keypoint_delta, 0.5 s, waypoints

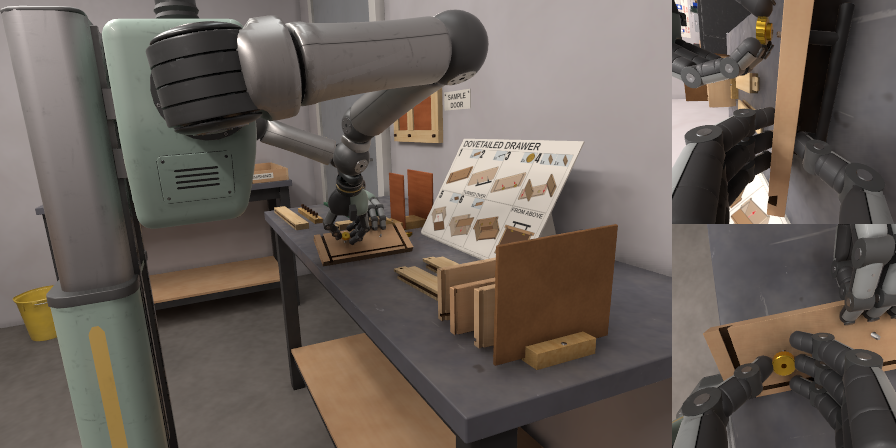R 5 271 1068, -10 84 54, 98 0 17, 17, tips 0 -18 145, 23 14 146, 0 17 147, -23 11 146. L 78 287 1142, 20 47 -86, -16 88 45, 12, tips 0 15 144, 23 -14 146, 0 -14 146, -23 -15 146. Base. Camera 1141, -2 22 97, 100 7 0

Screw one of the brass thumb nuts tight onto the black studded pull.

R503507503510498502479499497t500504499i500499499m500493498r500499499 L500500500502489495498510506t500479489i500511496m500513494r500511495
